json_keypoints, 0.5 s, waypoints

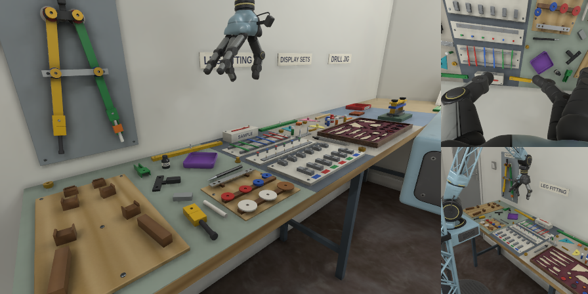R 660 -44 280, 1 1 -100, 3 100 1, 81, tips 0 -56 176, 30 125 157, 0 48 178, -30 125 157. Camera 140 532 297, 71 -63 -33, -67 -74 -4
{"arm": {"points": [658.7, -44.8, 400.4, 658.0, -94.1, 280.0, 661.1, 6.7, 280.9], "thumb": [0.0, -55.9, 175.9], "index": [30.3, 124.7, 156.9], "middle": [0.0, 48.3, 177.9], "ring": [-30.3, 124.7, 156.9]}}

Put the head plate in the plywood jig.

{"arm": {"points": [639.3, -228.3, 371.6, 638.1, -274.6, 251.7, 642.3, -182.8, 251.5], "thumb": [0.0, -48.6, 175.9], "index": [30.3, 124.7, 156.3], "middle": [0.0, 46.5, 178.0], "ring": [-30.3, 124.7, 156.3]}}
